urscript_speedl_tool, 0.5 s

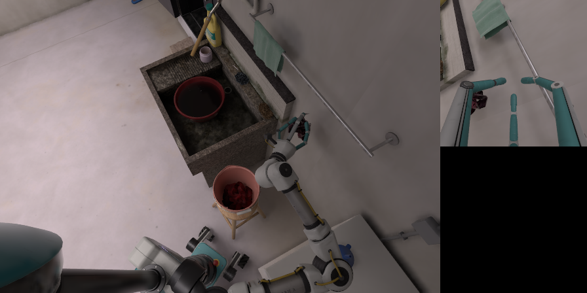R 246 926 541, 52 14 84, 78 -49 -39, 40, tips 0 -26 200, 23 13 199, -23 13 199. Base. Camera 2230, -8 90 42, 100 9 0

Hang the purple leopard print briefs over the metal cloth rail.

speedl(in_tool([0.000, 0.000, -0.168, 0.00, 0.00, 0.00]), a=5)
rq_move(196)
set_thumb([0.000, 0.000, 0.000])
set_index([0.000, 0.000, 0.000])
set_middle([0.000, 0.000, 0.000])
set_base([0.000, 0.000, 0.000])
